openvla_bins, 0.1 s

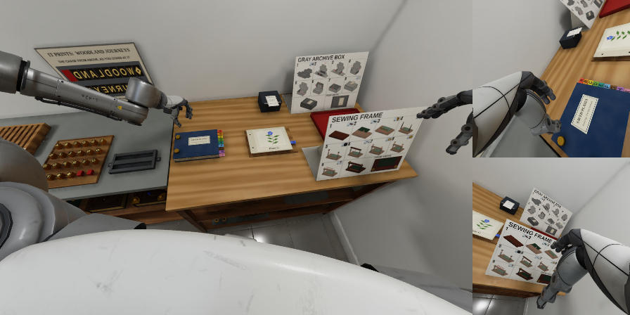R 529 -72 414, 0 54 84, 16 -83 53, 104, tips 9 -10 133, 25 112 135, 7 113 135, -11 113 131. L -241 -173 727, 0 54 84, -47 74 -48, 45, tips 14 -20 134, 26 -81 135, 6 -81 135, -11 -43 71. Base. Head 9 57. Camera 1565, 0 -54 -84

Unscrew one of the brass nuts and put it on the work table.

128 128 128 128 128 128 255 128 128 128 128 128 128 128 128 128 128 128 128 115 133 134 128 136 142 98 128 128 128 128 128 128 128 128 128 128 128 128 128 128 128 128 128
